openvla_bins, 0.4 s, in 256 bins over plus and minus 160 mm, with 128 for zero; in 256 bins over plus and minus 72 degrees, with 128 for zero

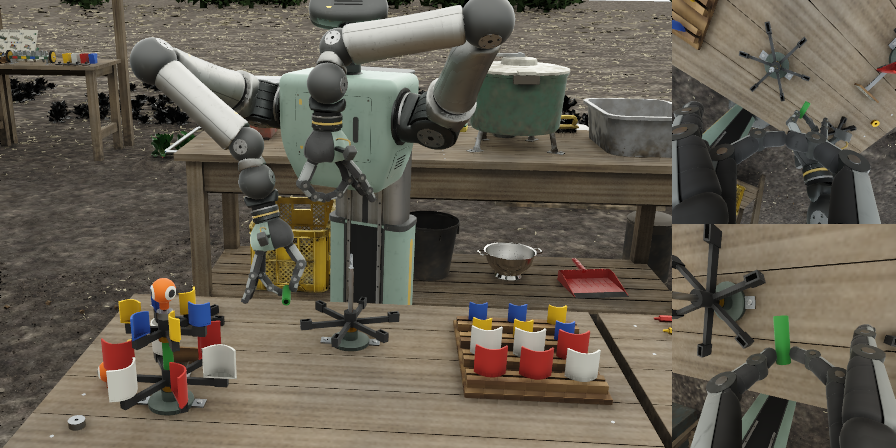R -109 134 1570, 25 97 6, -97 25 6, 12, tips 0 -17 144, 23 85 142, 0 13 146, -23 85 142. L -19 -45 1467, -1 95 32, -89 14 -43, 0, tips 0 10 128, 23 -91 138, 0 -4 130, -23 -94 136. Base. Camera 1550, 1 -95 -31

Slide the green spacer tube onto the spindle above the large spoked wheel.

106 103 115 150 199 127 0 128 132 126 128 127 128 128 121 125 128 127 128 128 128 128 128 128 128 0 128 128 128 128 128 128 128 128 128 128 128 128 128 128 128
